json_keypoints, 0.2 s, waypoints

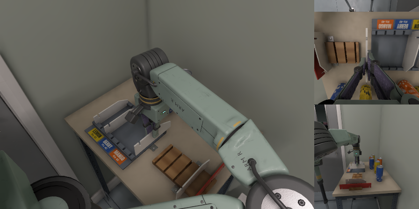R 537 133 104, 0 -1 -100, -9 100 -1, 3. Base. Camera 290 -186 645, 44 53 -72, 76 -65 -1
{"arm": {"points": [537.1, 134.2, 224.0, 538.5, 121.5, 104.1, 536.5, 144.4, 103.9]}, "base": [0.0, 0.0, 0.000]}

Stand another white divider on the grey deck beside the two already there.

{"arm": {"points": [531.4, 187.7, 221.0, 532.8, 177.5, 101.0, 531.0, 197.5, 101.0]}}
